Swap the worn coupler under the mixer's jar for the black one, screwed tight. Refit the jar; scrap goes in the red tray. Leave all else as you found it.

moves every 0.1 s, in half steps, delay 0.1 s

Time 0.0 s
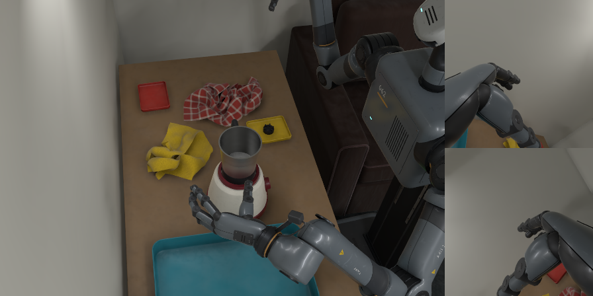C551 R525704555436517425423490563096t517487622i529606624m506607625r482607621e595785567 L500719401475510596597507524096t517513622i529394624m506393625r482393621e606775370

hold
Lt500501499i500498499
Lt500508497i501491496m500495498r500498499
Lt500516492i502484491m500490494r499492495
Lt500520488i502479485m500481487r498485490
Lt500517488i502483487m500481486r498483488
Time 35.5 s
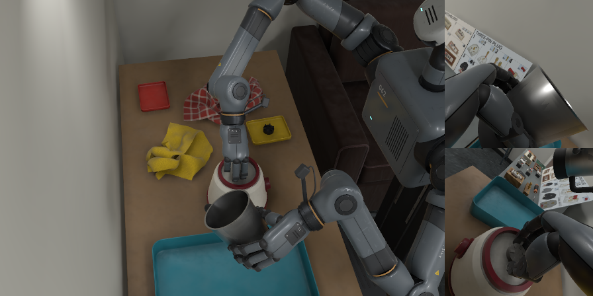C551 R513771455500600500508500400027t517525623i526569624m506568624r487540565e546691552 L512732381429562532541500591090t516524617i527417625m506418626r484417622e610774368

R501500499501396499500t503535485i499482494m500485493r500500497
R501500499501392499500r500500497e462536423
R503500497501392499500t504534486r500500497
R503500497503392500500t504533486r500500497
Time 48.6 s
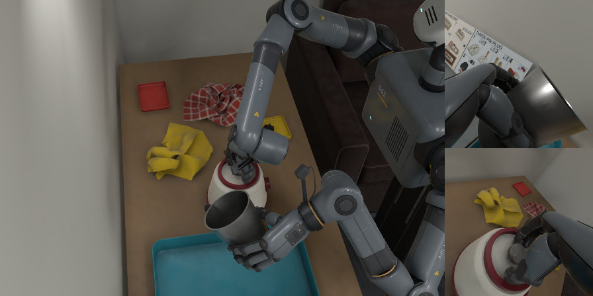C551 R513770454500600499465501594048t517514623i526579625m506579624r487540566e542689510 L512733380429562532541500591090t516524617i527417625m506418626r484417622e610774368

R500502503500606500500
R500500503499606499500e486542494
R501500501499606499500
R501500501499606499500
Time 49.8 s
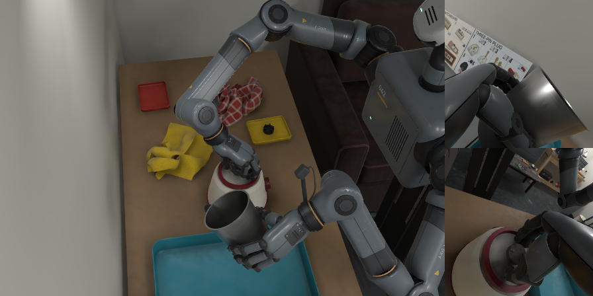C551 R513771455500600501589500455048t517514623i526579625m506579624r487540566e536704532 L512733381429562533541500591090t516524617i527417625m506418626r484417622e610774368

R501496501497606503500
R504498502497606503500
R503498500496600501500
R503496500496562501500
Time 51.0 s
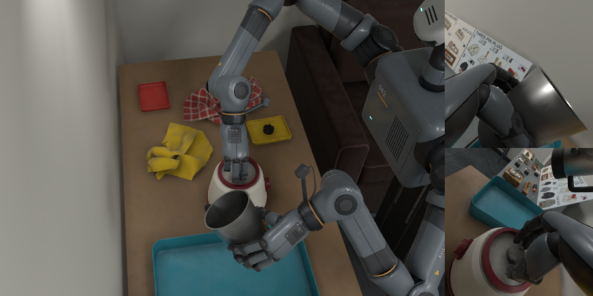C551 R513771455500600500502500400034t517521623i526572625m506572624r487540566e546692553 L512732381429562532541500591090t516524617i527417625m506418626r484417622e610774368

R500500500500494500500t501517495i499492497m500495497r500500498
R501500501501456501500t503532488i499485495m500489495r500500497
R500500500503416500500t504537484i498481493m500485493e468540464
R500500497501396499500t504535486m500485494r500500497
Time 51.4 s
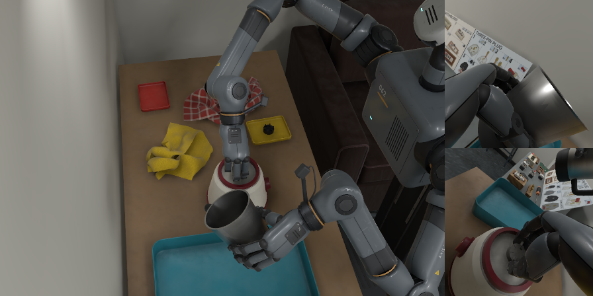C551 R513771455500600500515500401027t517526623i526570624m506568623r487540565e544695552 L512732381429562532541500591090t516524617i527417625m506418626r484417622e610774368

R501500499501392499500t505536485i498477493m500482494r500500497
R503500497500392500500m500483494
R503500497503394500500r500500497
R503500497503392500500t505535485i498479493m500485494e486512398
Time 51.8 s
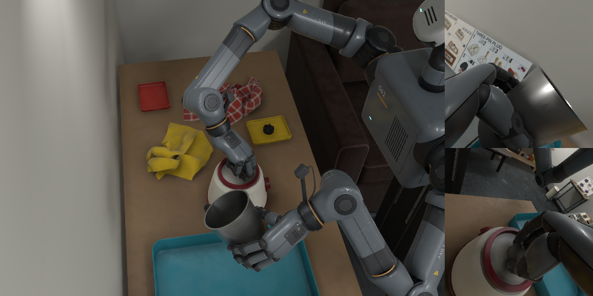C551 R513771455500600499581499441025t516526623i526569624m506567623r487540561e537703537 L512732381429562532541500591090t516524617i527417625m506418626r484417622e609774368

R504500499503392500500t504532487i498481494m500487495r500501497
R504500499503392503500t504530489i499482495m500488496
R504500499503392503500t504528490i499483495r500501498
R503500500503392503500t504527490m500489496r500501499
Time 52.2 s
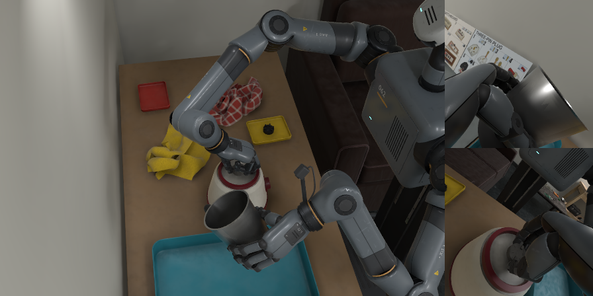C551 R513771455501600499599500517025t517526623i526569624m506567623r487541558e535706517 L512733381429562532541500591090t516524617i527417625m506418626r484417622e610774368

R503500500503392503500t503527491i499484496r500501499
R503500500503392503500t503526491m500490496r500501499e518464464
R501498499503392503500e525446471
R501498499501392501500e527436482
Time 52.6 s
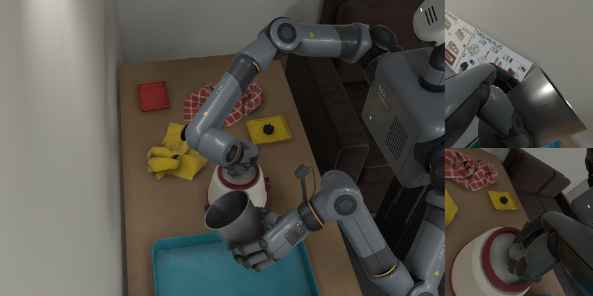C551 R513771455501600499557500582026t517526623i526570625m506567623r487542557e538701507 L512733381429562532541500591090t516524617i527417625m506418626r484417622e610774368

R500498500501392501500
R500498500501392501500t502527491i499482495m500488496
R499498499500392503500
R499498499500392503500
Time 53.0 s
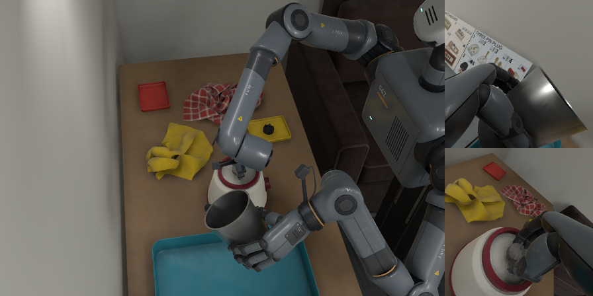C551 R513771455501600500481500598026t517526623i526570625m506567623r486543556e542690507 L512732381429562532541500591090t516524617i527417625m506418626r484417622e610774368

R499498499499392501500
R499498499500392500500
R499498499500392500500
R499498499499392501500
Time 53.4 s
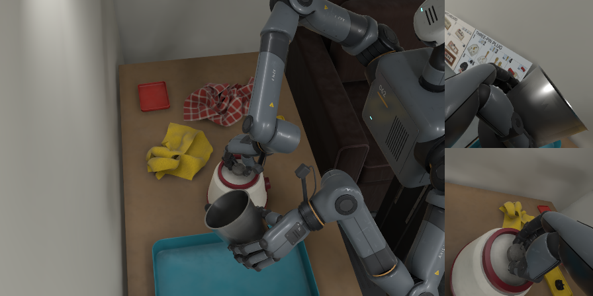C551 R513771455501600501416500554026t515526623i526569625m506568624r486543556e544682519 L512732381429562533541500591090t516524617i527417625m506418626r484417622e610774368

R499498499499394501500
R500498500500394500500t506527491i499485495m500489496
R500498500501400501500
R500496500500438500500t507526492i499486496m500490497
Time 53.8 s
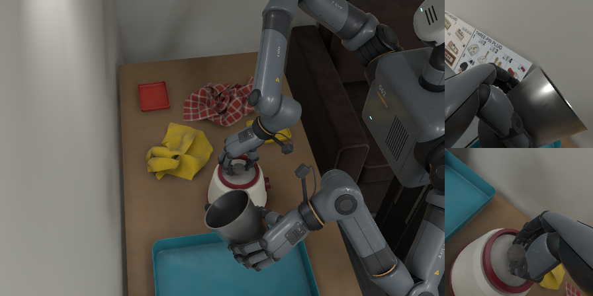C551 R513771455500600500403500477026t515525623i525568625m506567624r486543556e546683540 L512732381429562533541500591090t516524617i527417625m506418626r484417622e610774368

R500494500
R500496497500498500500t505527491i499485496
Rt503520494i499488497m500493498
Rt503521494
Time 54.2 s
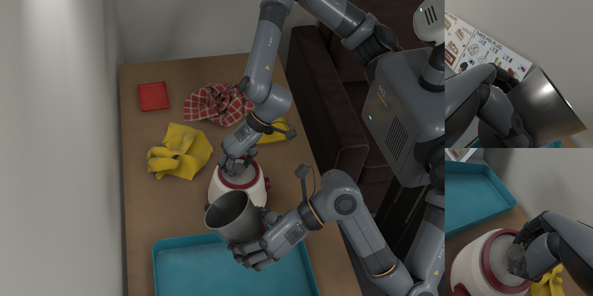C551 R513770455500600501413500451026t517525623i525569625m506567624r486543556e548685548 L512732381429562532541500591090t516524617i527417625m506418626r484417622e610774368

Rt504524493i499487496m500492497
R501496499t504526492i499485496m500491496
R501478499500502500500
R500458500499506501500i499486496e514482506
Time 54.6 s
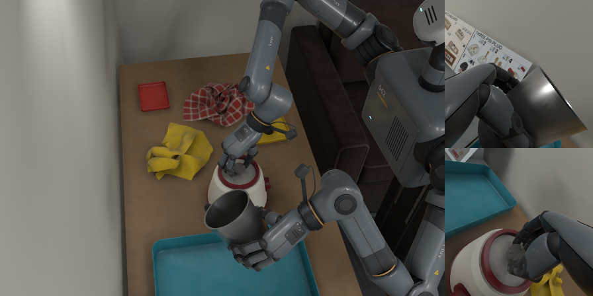C551 R513770455500600500413500451026t517525623i526569625m506567624r486543556e548685548 L512732381429562532541500591090t516524617i527417625m506418626r484417622e610774368

R497444514497512506500t503518495i499489497m500494498e525476518
R492436529495514513500e532476531
R485446548492518521500
R477460560491520525500i499488497
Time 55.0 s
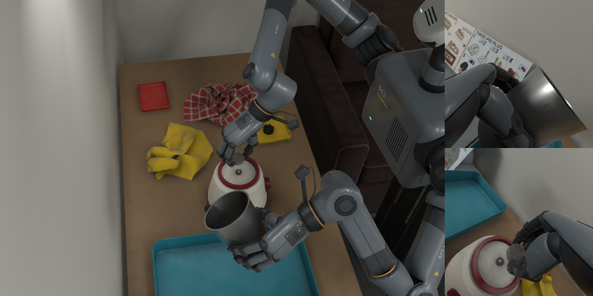C551 R512759457495600498410495457026t517525623i526569625m506567624r486543556e552681552 L512733380429562532541500591090t516524617i527417625m506418626r484417622e610774368

R476470567489520527500t503521493i499486496m500492497
R476470567489520527500t503526491i499484495m500490496
R476472567488522528500t504529490i499482495m500488496
R473472567487522527500t504533488i498480494m500487495
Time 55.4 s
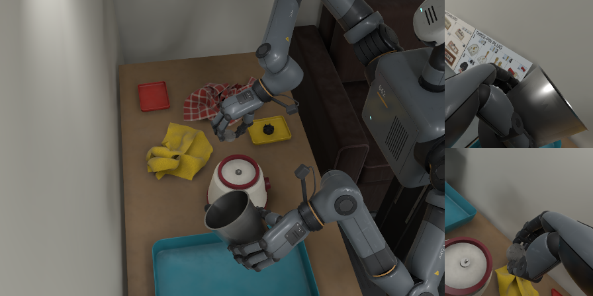C551 R506751471475597493408474472026t518526623i526569625m506567624r486543556e561681564 L512733381429562533541500591090t516524617i527417625m506418626r484417622e610774368

R471472569485522525500t504533487m500486495
R468474574487522524500t504532488i498481494m500487495
R464478578487524524500t504530489m500488495
R460480582485524522500t504528490i499482495m500489496
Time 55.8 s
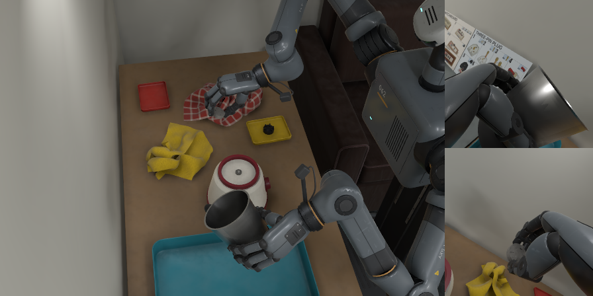C551 R499745486455589488412454491025t517526623i526569625m506567624r486543556e569687575 L512732381429562533541500591090t516524617i527417625m506418626r484417622e610774368

R455482586488526519500t504527490i499483495
R451486588488528517500t504524492i499485495m500491496
R447492586490528512500i499484495
R444498586490528510500t503523493i499485496m500491497e511504506
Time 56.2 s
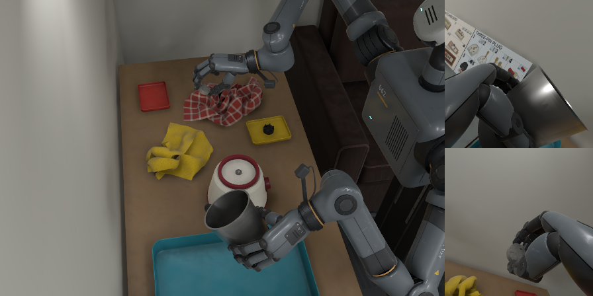C551 R489741504441580490420442513026t517526623i526569625m506567624r486543556e576693583 L512732381429562533541500591090t516524617i527417625m506418626r484417622e610774368

R444508583491528505500t502519495i499487497m500494498e500502500
R443514582490528504500t503521494i499486497m500492498e492504497
R443530579489526500500t502520494i499487496m500493497
R441540575486524497500t503521493i499486496m500492497
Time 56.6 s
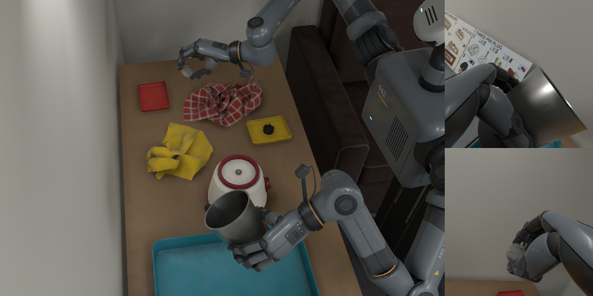C551 R476742522436577497427440533026t517525623i526570625m506567624r486543556e577695584 L512732381429562532541500591090t516524617i527417625m506418626r484417622e610774368

R443550571483522494500t503524493i499485496m500491497
R444556566483520491500t504529490i499482495m500488496
R447562561483518491500t504533488i498480494m500487495
R447566558482516490500t504532488
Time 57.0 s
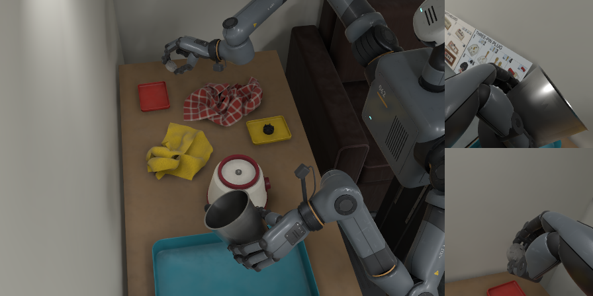C551 R463753538439579498432448552026t517526623i526570625m506567624r486543556e572696582 L512732381429562532541500591090t516524617i527417625m506418626r484417622e610774368

R450572555482514487500t504531488
R452574554482514484500t504530489i498481494e456508470
R452574551482514484500t504529490i499482495m500488496
R451572550483514485500t504528490m500489496
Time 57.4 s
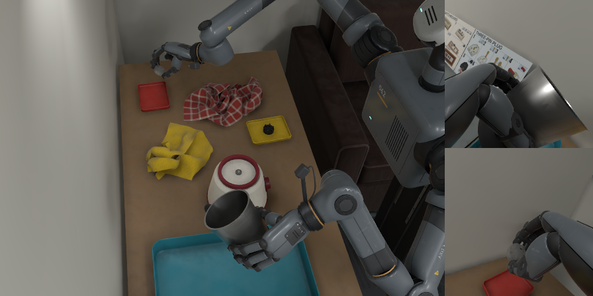C551 R452769550447584494434463566025t517526623i526569625m506567624r486543556e563697576 L512732381429562532541500591090t516524617i527417625m506418626r484417622e610774368

R453576550483514485500t504527490i499483495
R456576544485514487500t504526491
R469574532490510490500m500490496
R481570518493506493500t504525491
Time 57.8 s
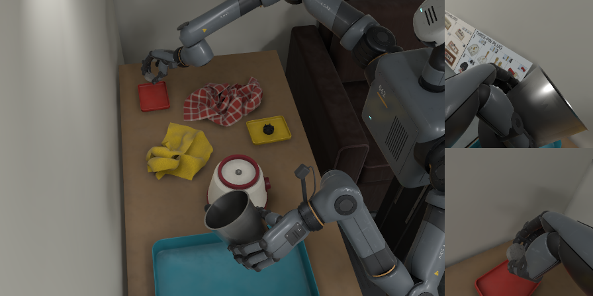C551 R442786561455589489439479576026t517526623i526570625m506567624r486543556e552704569 L512732381429562532541500591090t516524617i527417625m506418626r484417622e610774368

R491558508t503525492i499484495
R497546503
R501526499t503522493i499485496m500492497
R503508500t503518495i499487497m500494498
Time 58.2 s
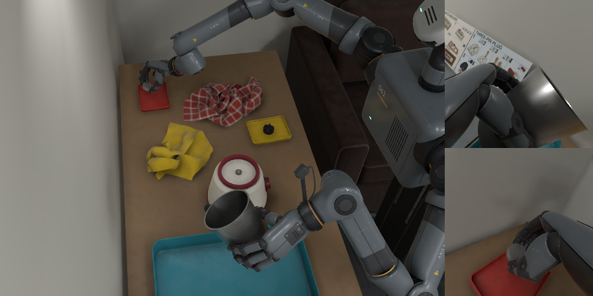C551 R439799563458590487440483578026t517526623i526570625m506567624r486543556e547712565 L512732381429562532541500591090t516524617i527417625m506418626r484417622e610774368

hold
Rm500493498
R503498500
R514498495
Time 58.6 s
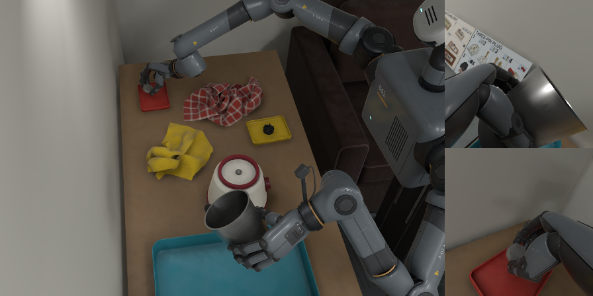C551 R440800563458590487440483578026t517526623i526570625m506567624r486543556e547712565 L512732381429562532541500591090t516524617i527417625m506418626r484417622e610774368

R526498489t502520494i499486496
R521498491t502521494m500492497
hold
hold
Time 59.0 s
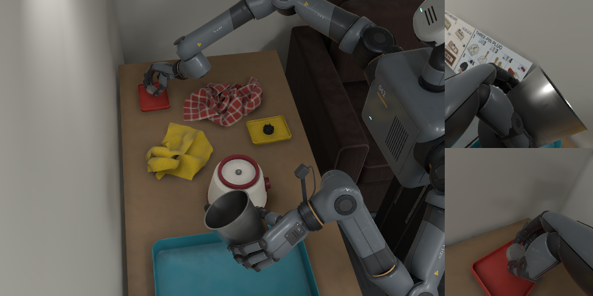C551 R443800562457590487440483578026t517526623i526570625m506567624r486543556e548710567 L512732381429562532541500591090t516524617i527417625m506418626r484417622e610774368

hold
hold
hold
R500504500
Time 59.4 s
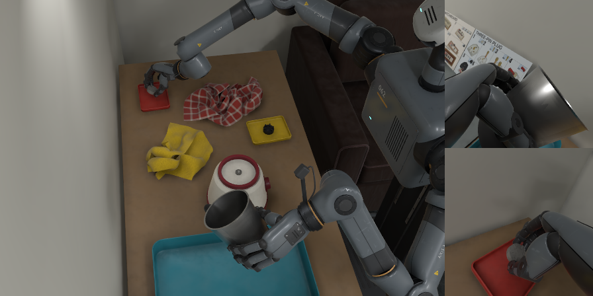C551 R443800562458590487440483578026t517526623i526570625m506567624r486543556e548710567 L512732381429562532541500591090t516524617i527417625m506418626r484417622e610774368

R500508500e493498490
R500512500e495500491
R500510500
R501510501
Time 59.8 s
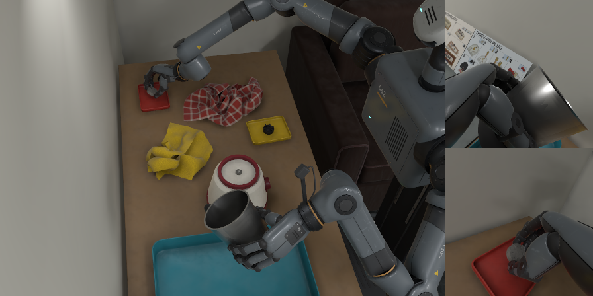C551 R443802561458590487440483578026t517526623i526570625m506567624r486543556e547711565 L512732381429562532541500591090t516524617i527417625m506418626r484417622e610774368

R501510501t503522493i499485496
R501510501
R501510499
R501510499
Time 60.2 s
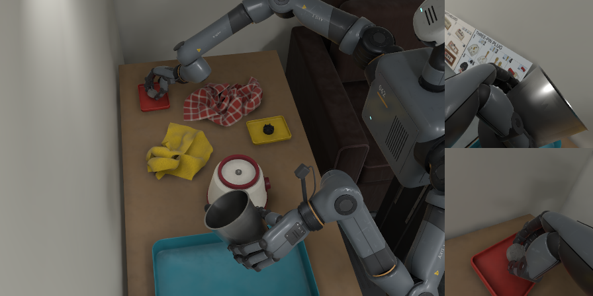C551 R443804562458590487440483578026t517526623i526569625m506567624r486543556e547712565 L512732381429562532541500591090t516524617i527417625m506418626r484417622e610774368

R501510501
R501498501t504525492i499484495m500490496
Rt504526491i499483495m500489496
hold
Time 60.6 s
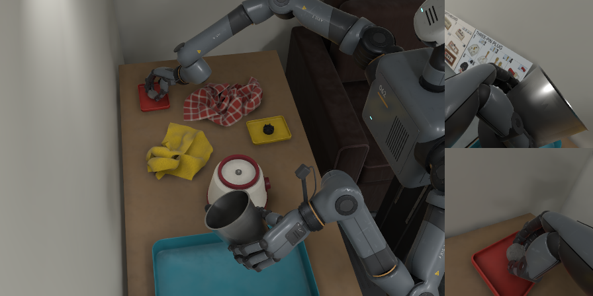C551 R443805561458590487440483578026t517526623i526570625m506567624r486543556e546713564 L512732381429562532541500591090t516524617i527417625m506418626r484417622e610774368

hold
hold
hold
Rt503523493i499485496m500491497
Rt501510498i500494499m500496499
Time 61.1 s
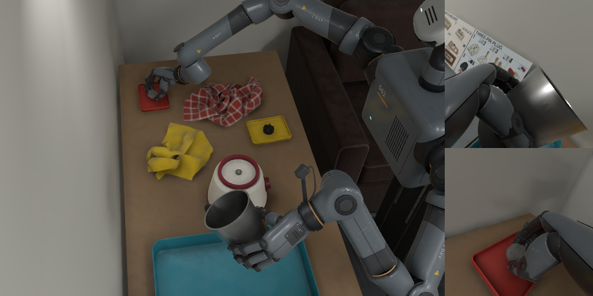C551 R443805562458590487440483578026t517526623i526570625m506567624r486543556e546713564 L512732381429562532541500591090t516524617i527417625m506418626r484417622e610774368

Rt500499500i500501500m500501500
Rt500499500i500501500
Rt500499500i500502500m500502500
R501496501t500498500i500502500m500502500
R501480501t500495500i500504500m500504500r500500501
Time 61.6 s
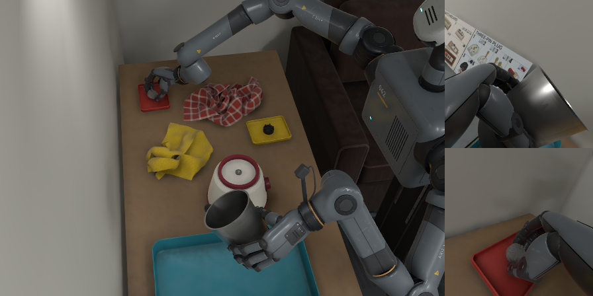C551 R443805562458590487440483578031t517524623i526572625m506569624r486543556e546713564 L512732381429562532541500591090t516524617i527417625m506418626r484417622e610774368

R501458499500502500500t500491500i501507500m500509500r500499505
R513438490501504501500i500505500m500507500
R529430478503506503500m500505500r500499505
R549438459504508507500t500499500r500499505
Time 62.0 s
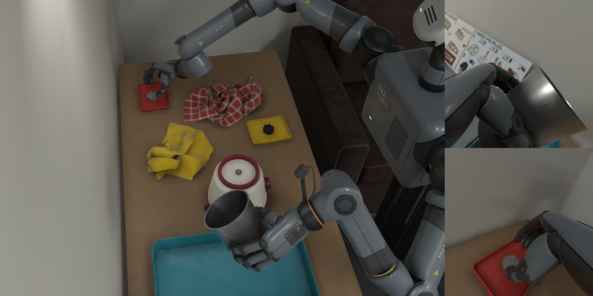C551 R445795560457589489442482580046t517515623i526578625m506577624r487542561e549708567 L512733381429562532541500591090t516524617i527417625m506418626r484417622e610774368

R567452445507510513500r500499505
R577460438507512516500
R578464437507512516500
R581470440504512513500r500500501e510482502
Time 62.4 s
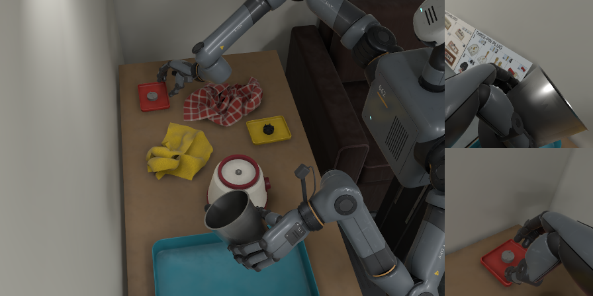C551 R459785549448585496450473583046t517515623i526578625m506578624r487540566e556701572 L512732381429562532541500591090t516524617i527417625m506418626r484417622e610774368

R584476443501512510500e506482497
R588482447498512504500e506484497
R590486450497510500500
R593492456494508494500
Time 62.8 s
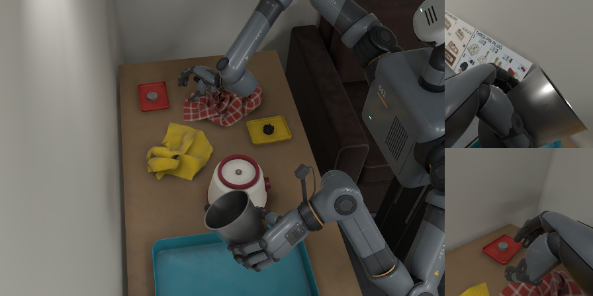C551 R477779537443582501459470586046t517515623i526578625m506578624r487540567e558697572 L512733381429562532541500591090t516524617i527417625m506418626r484417622e610774368

R594498460493508490500
R597504466493510484500
R597508472492510480500
R595512476492510474500
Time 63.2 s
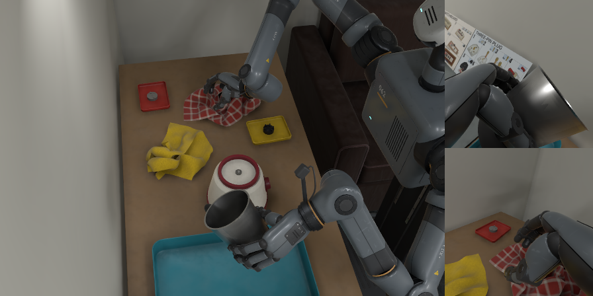C551 R498779529450587501462477590046t517515623i526578625m506578624r487540567e560696573 L512732381429562532541500591090t516524617i527417625m506418626r484417622e610774368

R594514480495510469500
R590518484498508466500e499492496
R585520488498508463500
R582520491498510463500
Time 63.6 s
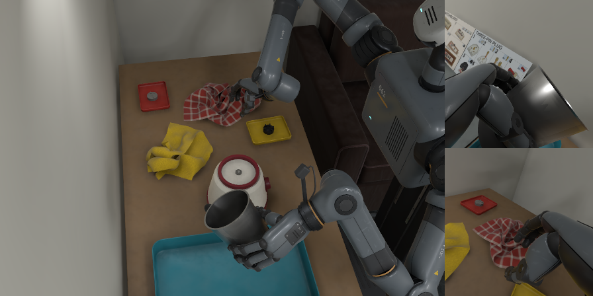C551 R518782525470596501465488593046t517515623i526578625m506578624r487540567e561695573 L512732381429562532541500591090t516524617i527417625m506418626r484417622e610774368

R577520494500510465500
R567524495501506469500
R554530496501506475500
R534538498500504483500
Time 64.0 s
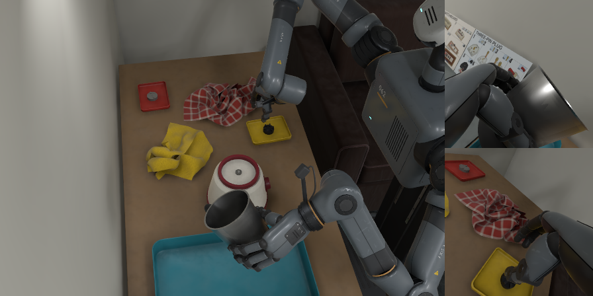C551 R534787524494600502468496595046t517515623i526578625m506578624r487540567e559696573 L512732381429562532541500591090t516524617i527417625m506418626r484417622e610774368

R516540499500502492500
R506526500
R503508500
hold
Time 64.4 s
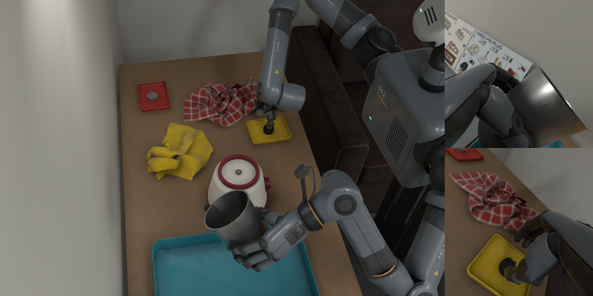C551 R537794524499600503470497595046t517515623i526578625m506578624r487540567e555698570 L512733381429562532541500591090t516524617i527417625m506418626r484417622e610774368

hold
hold
R503504500
R504506502
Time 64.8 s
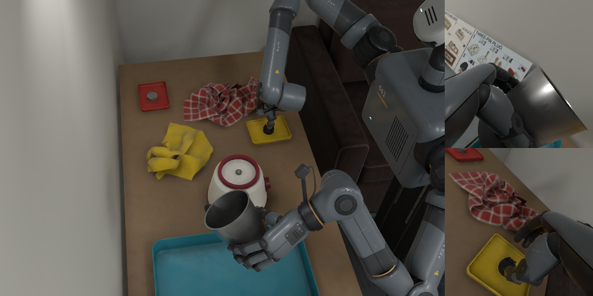C551 R538794524499600502470498595046t517515623i526578625m506578624r487540567e555698570 L512732381429562532541500591090t516524617i527417625m506418626r484417622e610774368

R506508500
R506508500
R507510502
R507510502
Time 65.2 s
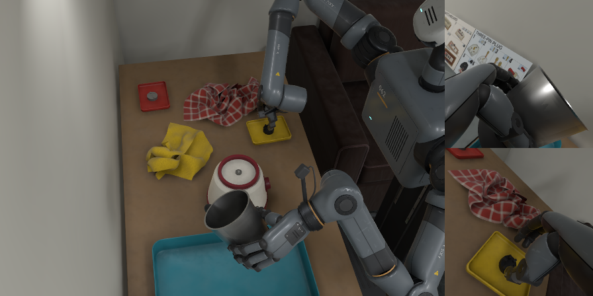C551 R539796524499600502470498595046t517515623i526578625m506578624r487540567e555699569 L512732381429562532541500591090t516524617i527417625m506418626r484417622e610774368

R507508502
R507508502
R506508500e493498493
R506510500
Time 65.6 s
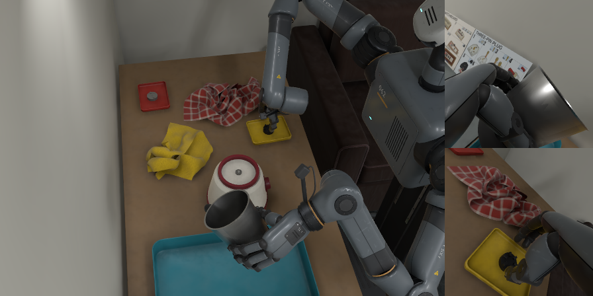C551 R540798524499600502470498595046t517515623i526578625m506578624r487540567e554700569 L512732381429562532541500591090t516524617i527417625m506418626r484417622e610774368

R503510500
R503510500
R503508500
R503510500
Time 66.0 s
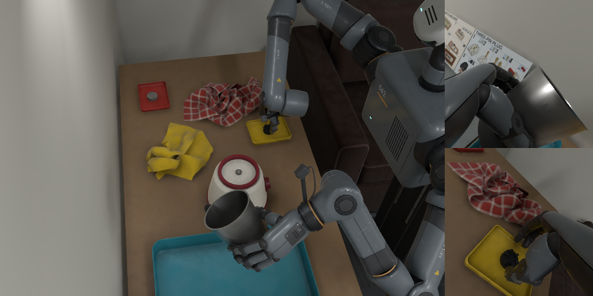C551 R541800524499600502470498595046t517515623i526578625m506578624r487540567e552700567 L512733381429562532541500591090t516524617i527417625m506418626r484417622e610774368

R501510501
R501510501
R501510501
R501510501
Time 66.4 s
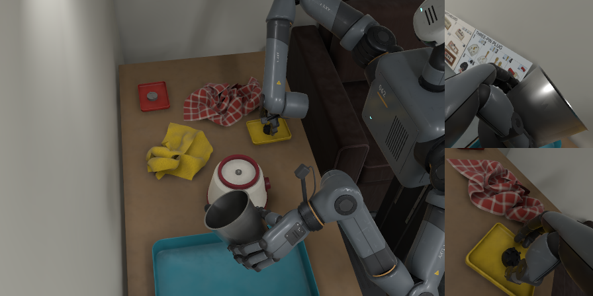C551 R541802524499600502470497595046t517515623i526578625m506578624r487540567e551702567 L512732381429562532541500591090t516524617i527417625m506418626r484417622e610774368

R500510500
R500510500
R503510500
R503510500
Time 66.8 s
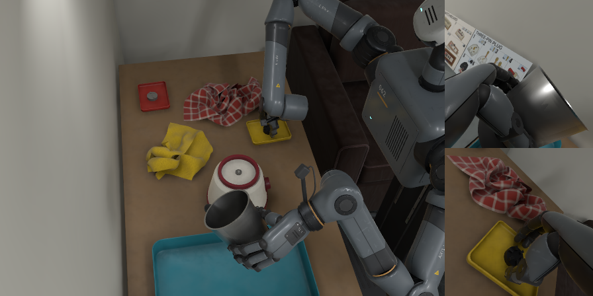C551 R541804524499600502470497595046t517515623i526578625m506578624r487540567e550703566 L512732381429562532541500591090t516524617i527417625m506418626r484417622e610774368

R500510500
R500510500
R501500501
Rt500499501
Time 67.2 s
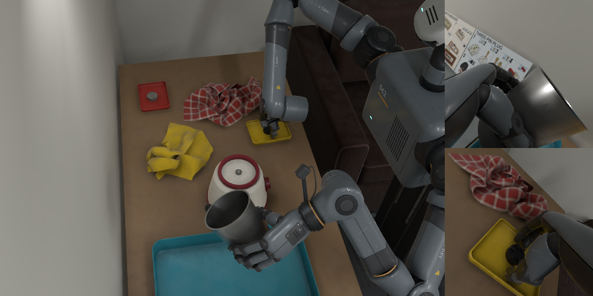C551 R541805523499600502470498595045t517516623i526578625m506578624r487540567e549703565 L512732381429562532541500591090t516524617i527417625m506418626r484417622e610774368

hold
hold
hold
Rt500499500
